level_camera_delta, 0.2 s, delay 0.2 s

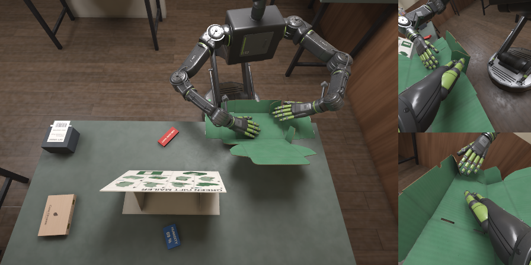R 216 993 549, 6 97 23, 99 -4 -12, 30, tips 55 103 75, 27 144 96, 4 154 102, -17 145 97, -40 124 84. L 507 959 612, 6 98 18, 99 -4 -10, 30, tips 56 -104 75, 26 -143 97, 4 -154 102, -18 -145 97, -40 -122 85. Base. Camera 1763, 1 89 46, 100 -1 0

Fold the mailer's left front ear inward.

R498509503503499506497t500500500i500500500m498493507r500489511l500500500 L576497490482482515499i500500500m501501501r500500500l499500500 B500500500
